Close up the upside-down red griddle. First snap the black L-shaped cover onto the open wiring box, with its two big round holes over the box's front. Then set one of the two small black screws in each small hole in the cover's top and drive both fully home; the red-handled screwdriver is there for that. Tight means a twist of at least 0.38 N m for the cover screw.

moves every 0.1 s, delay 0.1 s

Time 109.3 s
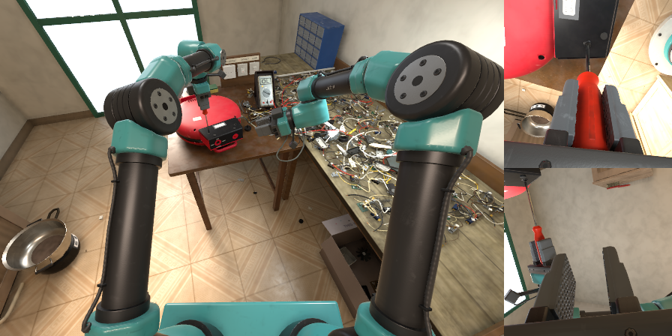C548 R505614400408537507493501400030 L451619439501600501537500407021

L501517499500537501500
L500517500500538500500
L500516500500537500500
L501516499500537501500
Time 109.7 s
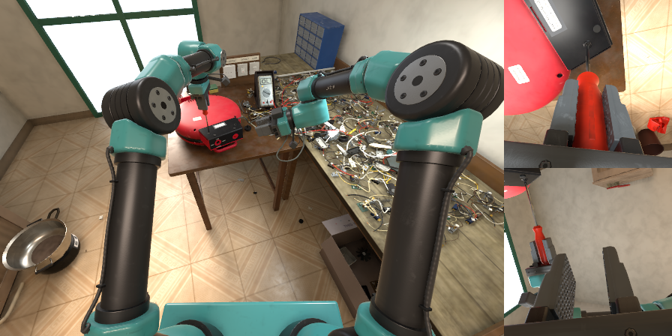C548 R505614400408537507493501400030 L451619438501600500483501401021

L501516500500537501500
L499516500500538500500
L499516500500537500500
L500516500500537501500
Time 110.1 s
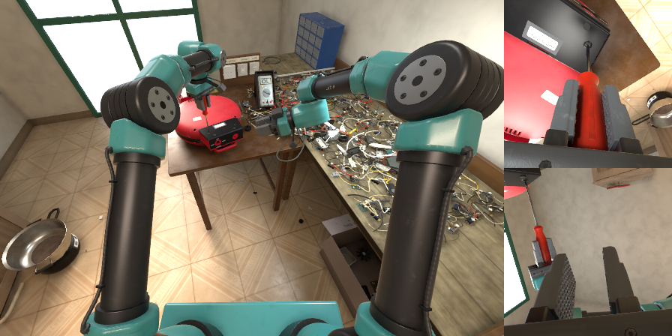C548 R505614400408537507493501400030 L451619438501600501435501424021

L500517500500538501500
L499516500500537500500
L499516500500537500500
L500517501500537501500
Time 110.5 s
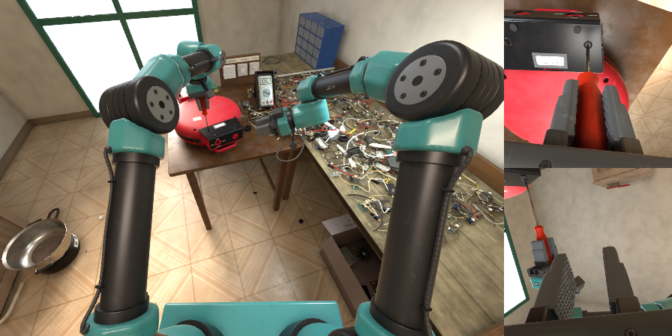C548 R505614400408537507493501400030 L451619437501600500405501469021

L500517501500538501500
L499516501500537500500
L499516501500537500500
L499516501500537500500
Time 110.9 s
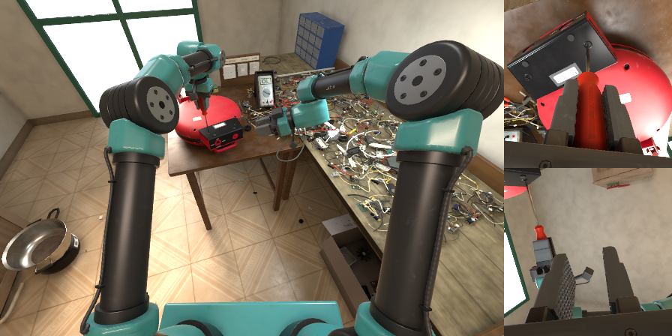C548 R505614400408537507493501400030 L451619437501600500403501523021

L499516501500538500500
L499516502500538500500
L501516502500537501500
L500516500501537500500
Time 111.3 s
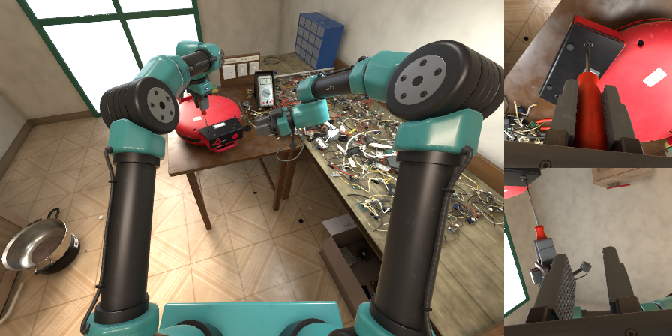C548 R505614400408537507493501400030 L450619438500600500429501570021

L500516500501538500500
L500517501500537500500
L501517501500537501500
L500517502500537500500
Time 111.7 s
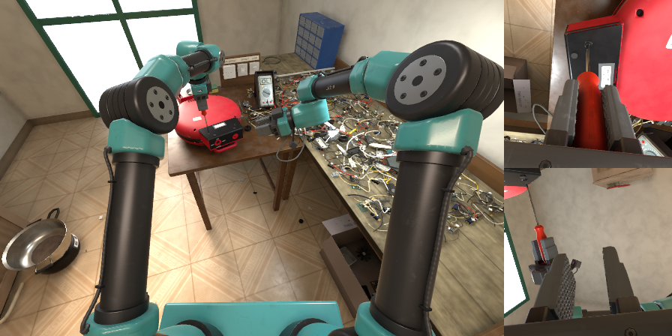C548 R505614400408537507493501400030 L450619438500600501475499597021

L500517503499538500500
L500517501500537500500
L501516502500537500500
L501516501500537500500
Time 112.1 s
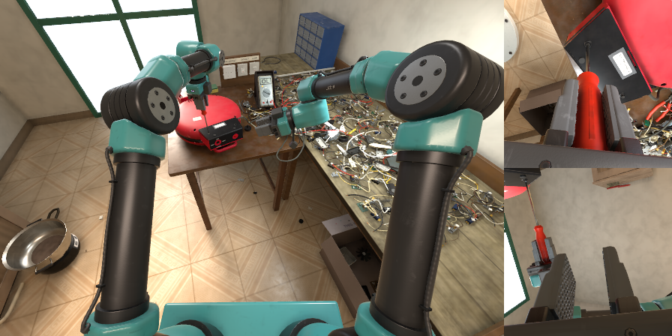C548 R505614400408537507493501400030 L450619438500600501529499596021

L501517501500538500500
L501517501500538500500
L501517501500536500500
L501517501500526500500
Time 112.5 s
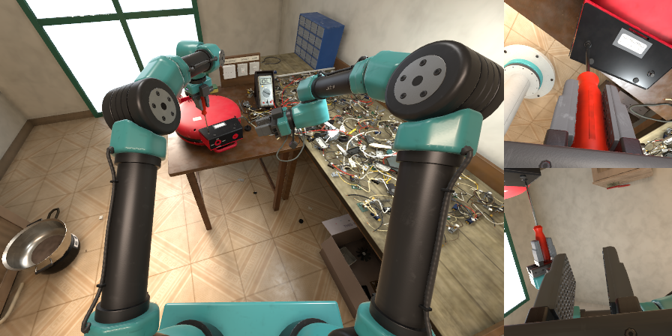C548 R505614400408537507493501400030 L450619439500600501575499567021

hold
hold
L500507500
L501498501499498500500
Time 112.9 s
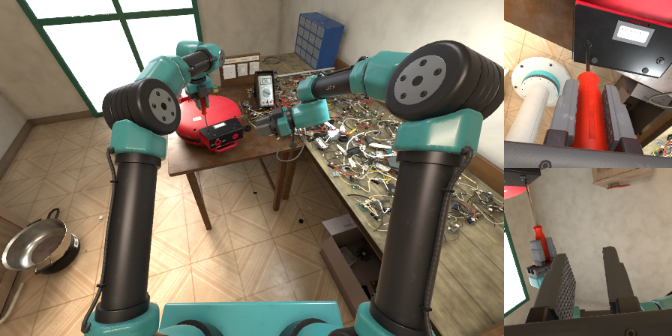C548 R505614400408537507493501400030 L450619439501600501584499555021

L501497500499480500500
L500497498500460500500
L499498498500451500500
L499499499499449499500
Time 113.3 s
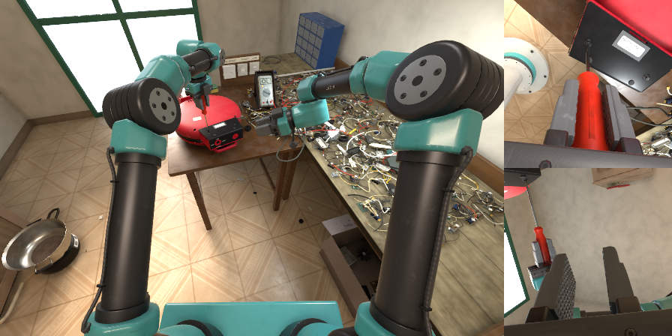C548 R505614400408537507493501400030 L450618438500600500555500583021

L499500499499449499500
L500500499499449500500
L500499499499448500500
L501500498500449500500
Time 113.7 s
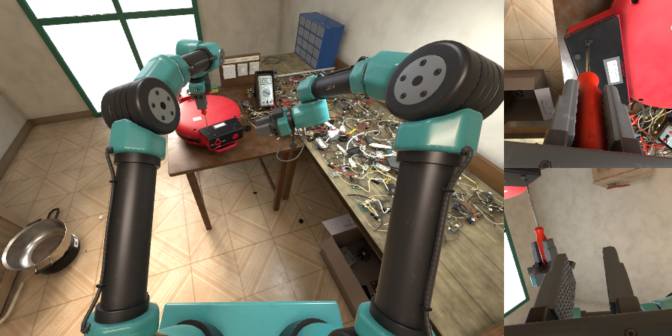C548 R505614400408537507493501400030 L450618438500600500481500598021

L501500498500449500500
L501499500499449499500
L501499501499449499500
L502500499500449500500
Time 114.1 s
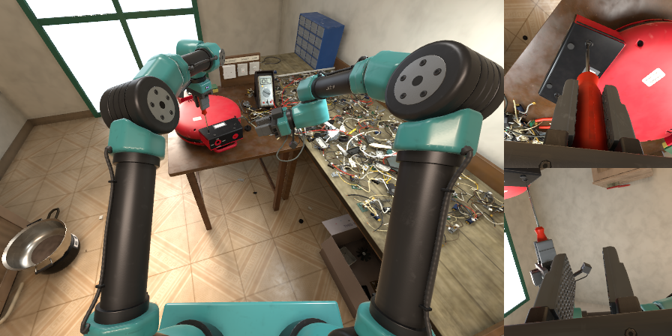C548 R505614400408537507493501400030 L451618438501600500418501557021

L502500499500448500500
L502499500500448500500
L500500501499449499500
L500500501499449499500
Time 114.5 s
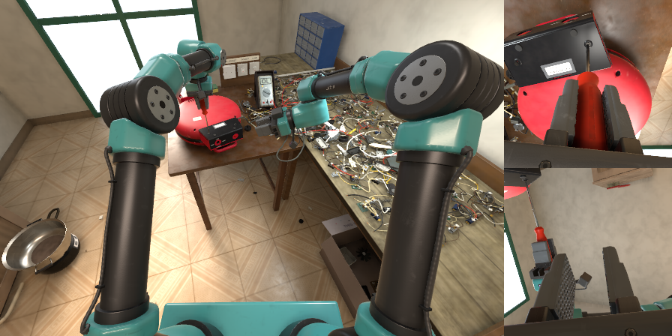C548 R505614400408537507493501400030 L451618437500600500402500482021

L502500500500448500500
L502499500500449500500
L500499501500449499500
L500500503499449499500
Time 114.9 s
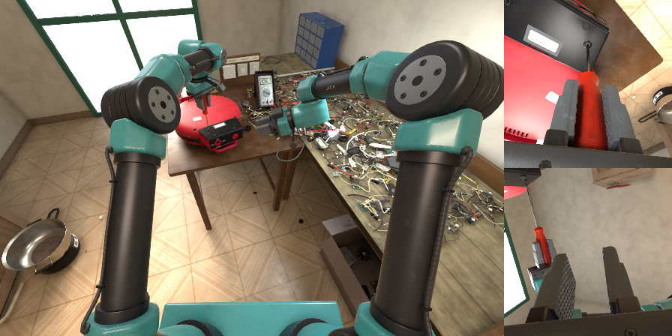C548 R505614400408537507493501400030 L452618438500600500443500418021

L501500502499448500500
L500501501499448500500
L500500501500449500500
L500500501500449500500
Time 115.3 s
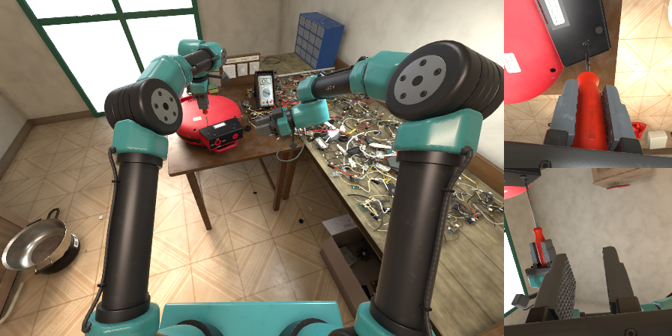C548 R505614400408537507493501400030 L452618438500600500517500402021

L500500501500450500500
L498506500500466499500
L499514500
L500515500500498500500
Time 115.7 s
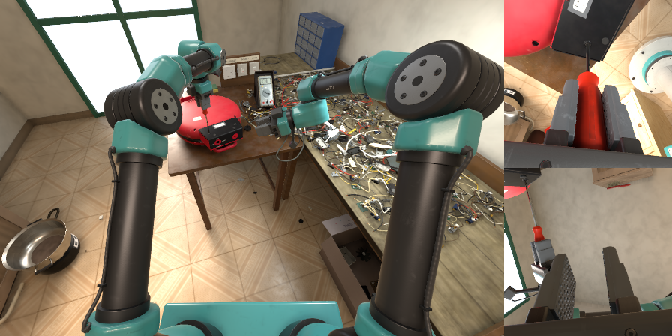C548 R505614400408537507493501400030 L451619439501600501569500428021

hold
L500515500
hold
L501515501499501501500
L501516501499512501500
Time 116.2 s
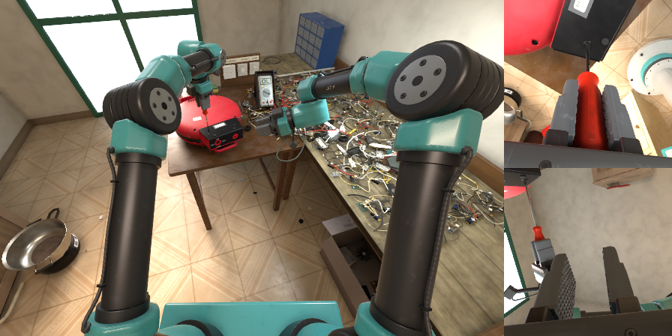C548 R505614400408537507493501400030 L451619439501600501570500428021

L501516499500527501500
L500517499500535500500
L500517500499537500500
L501517500499538501500
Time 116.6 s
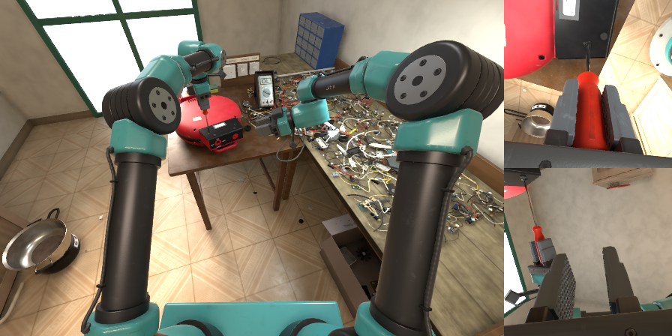C548 R505614400408537507493501400030 L452619439501600501538501407021

L501517499500538501500
L501517499500538501500
L500517500499538501500
L500517500499538501500
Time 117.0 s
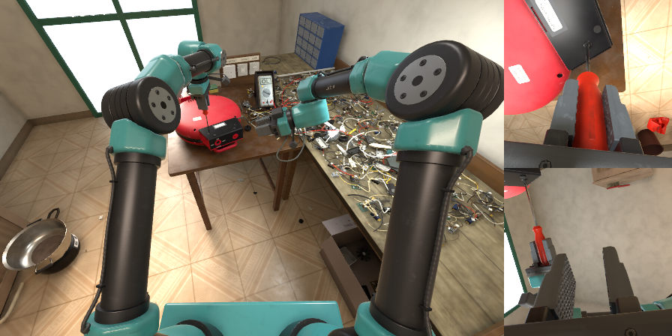C548 R505614400408537507493501400030 L452619438500600501484501401021

L499517499500530500500
L499517499500520500500
L500517501499515501500
L500517501499514501500
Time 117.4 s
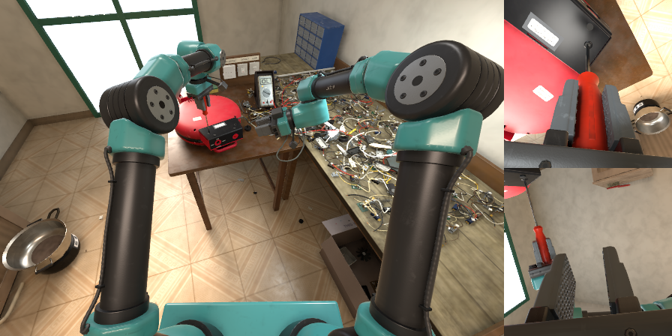C548 R505614400408537507493501400030 L451619438501600501449501414021

L500517499500514501500
L501516499500514501500
L500516501499514501500
L499517501499514500500
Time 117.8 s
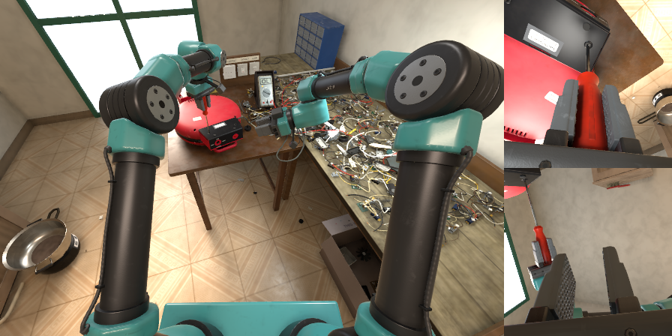C548 R505614400408537507493501400030 L452619438500600501435501424021

L499517501499514500500
L500517500500514501500
L500516500500513501500
L500516499500514501500
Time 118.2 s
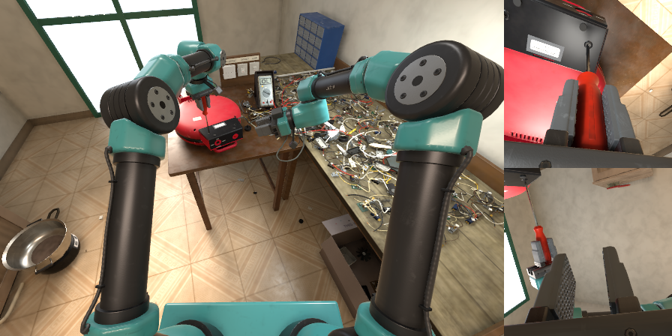C548 R505614400408537507493501400030 L451619438501600501422501437021

L500517501499514501500
L501517501499514501500
L501517501499514501500
L499516499500514500500
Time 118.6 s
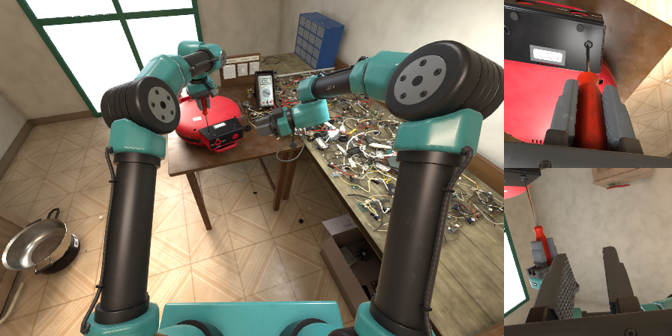C548 R505614400408537507493501400030 L452619438500600501412500452021

L500515499500514500500
L500516500499514500500
L500516500499515500500
L500517500499514500500
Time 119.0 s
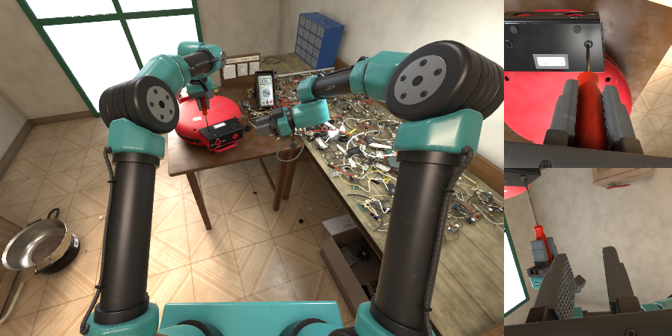C548 R505614400408537507493501400030 L451619438500600501405501468021

L500517500499514500500
L501516500499515501500
L500516500499515500500
L500517500499514500500
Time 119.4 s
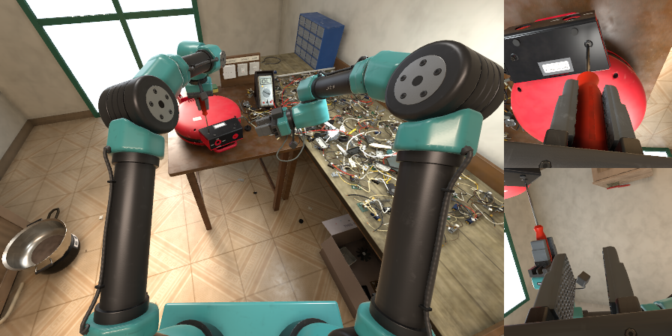C548 R505614400408537507493501400030 L451619438500600501401500486021

L500517500499514500500
L501517500499515501500
L500500500500496500500
hold
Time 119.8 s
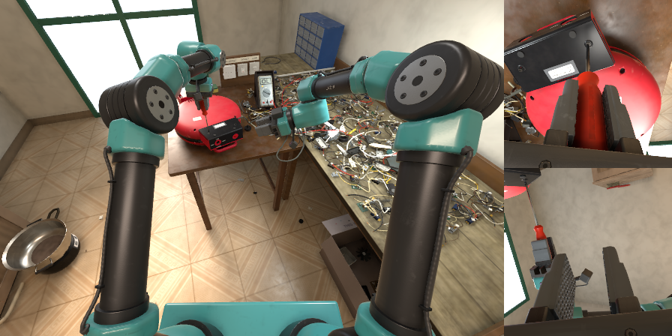C548 R505614400408537507493501400030 L451619438500600501400500500021

L500501500
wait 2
L500502500
L500504500
L500507501
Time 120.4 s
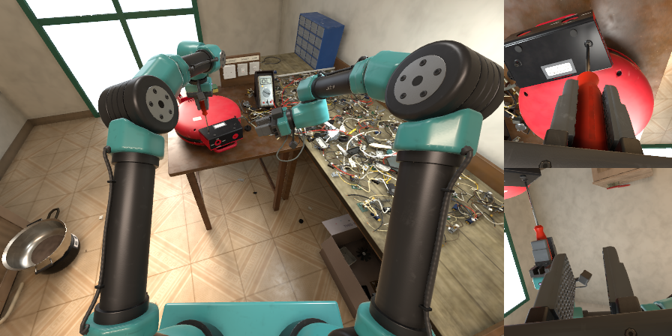C548 R505614400408537507493501400030 L451619437500600501400501493021

L500510501
L500513501
L500515500
L500516501500504500500
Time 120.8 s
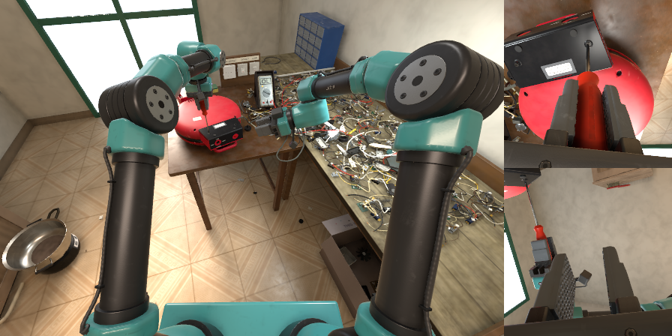C548 R505614400408537507493501400030 L451619438501600501400501493021

L500517501500510500500
L499517501500515500500
L499517501500517500500
L500517501500517501500
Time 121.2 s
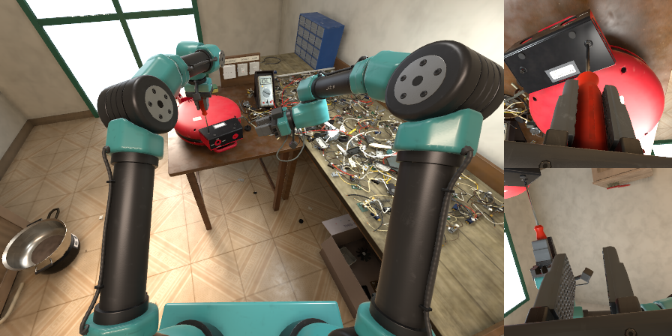C548 R505614400408537507493501400030 L451619438501600501400501508021

L500517501500517501500
L501517501500514501500
L500517501500508500500
hold
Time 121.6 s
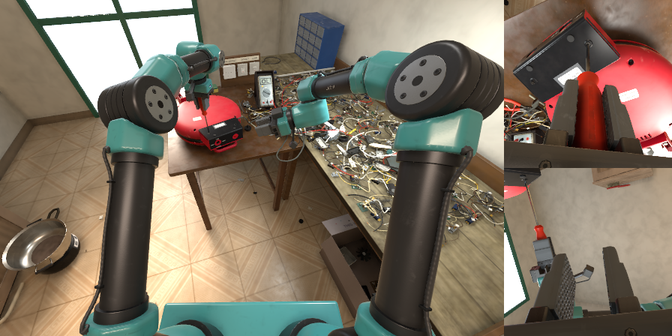C548 R505614400408537507493501400030 L451619438501600501404501528021

hold
L500517501
L501517501500505501500
L501518501500513501500
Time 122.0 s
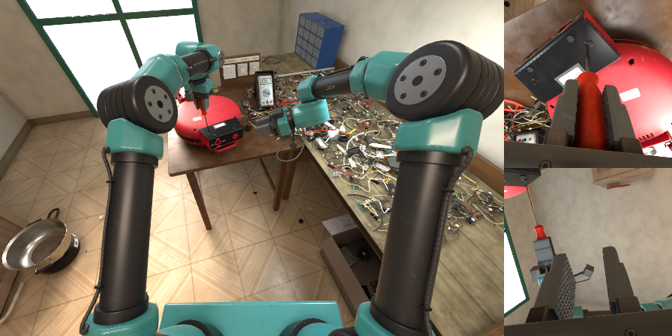C548 R505614400408537507493501400030 L450619438501600501404501529021

L500518501500519501500
L499518501500521500500
L500517501500520501500
L500517501500519501500
